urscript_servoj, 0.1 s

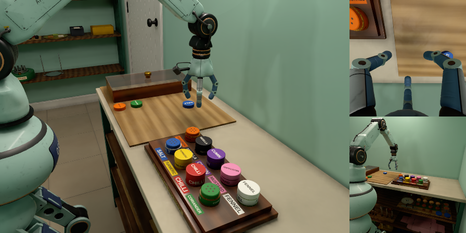R joints 2 39 84 0 49 -62, 564 -21 109, 0 -1 -100, 50 87 -1, 78, tips 0 -47 147, 40 23 146, -41 24 146. Torso joints 281. Base. Camera 136 -768 494, 36 81 -47, 91 -40 0
servoj([0.0319, 0.6852, 1.4574, -0.0049, 0.8634, -1.0761])
rq_move(116)
set_thumb([0.000, -0.047, 0.147])
set_index([0.040, 0.023, 0.146])
set_middle([-0.041, 0.024, 0.146])
set_torso([0.281])
set_base([0.000, 0.000, 0.0000])

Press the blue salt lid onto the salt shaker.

servoj([-0.0582, 0.7171, 1.3994, -0.0138, 0.8880, -0.9818])
rq_move(114)
set_thumb([0.000, -0.047, 0.146])
set_index([0.041, 0.024, 0.146])
